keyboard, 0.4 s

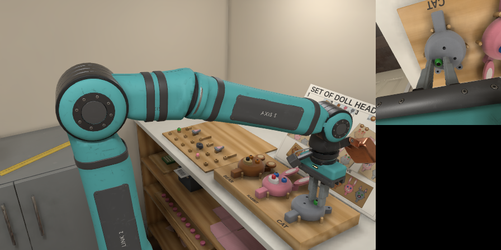R 324 571 761, 0 100 0, -48 0 88, 21. Base. Camera 666, -1 41 91, 100 3 0

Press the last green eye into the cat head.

> a16 r23 w27 z5
